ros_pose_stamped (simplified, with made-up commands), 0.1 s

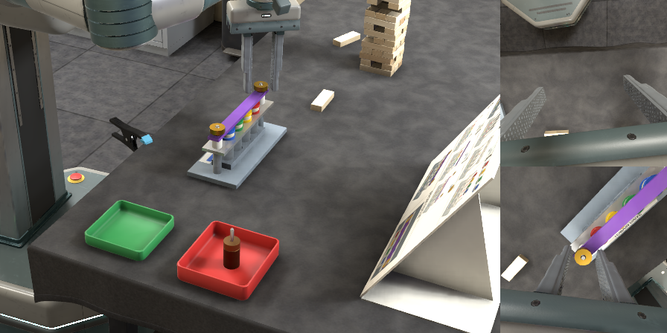R 568 -130 107, 0 0 -100, -85 -52 0, 41. L 455 147 151, 0 0 -100, 0 100 0, 128. Camera 1017 -1490 843, -27 79 -54, 94 34 2
right_pose: {position: {x: 0.5679, y: -0.1305, z: 0.1066}, orientation: {x: 0.872, y: -0.489, z: -0.001, w: 0.000}}
right_gripper: {position: 0.0409}
left_pose: {position: {x: 0.4549, y: 0.1474, z: 0.1510}, orientation: {x: 0.000, y: -1.000, z: -0.001, w: 0.001}}
left_gripper: {position: 0.1280}

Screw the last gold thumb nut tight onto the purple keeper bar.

right_pose: {position: {x: 0.5675, y: -0.1301, z: 0.1087}, orientation: {x: 0.871, y: -0.490, z: -0.001, w: 0.000}}
left_pose: {position: {x: 0.4550, y: 0.1474, z: 0.1509}, orientation: {x: 0.000, y: -1.000, z: -0.001, w: 0.001}}
